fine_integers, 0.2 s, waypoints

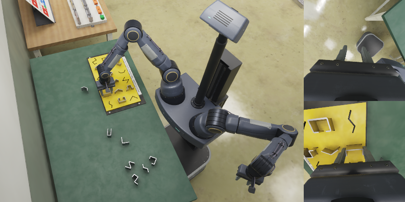R 379 -420 43, 1 0 -100, 96 -26 0, 52. L 152 500 198, 0 0 -100, 48 -88 0, 45. Base. Camera 789 483 1457, -36 -41 -84, -80 60 6
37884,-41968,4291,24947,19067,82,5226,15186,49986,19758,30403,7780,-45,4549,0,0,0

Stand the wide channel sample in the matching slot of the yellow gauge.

37848,-41952,3755,24918,19115,45,4248,15187,49985,19759,30392,7778,-50,4549,0,20,0
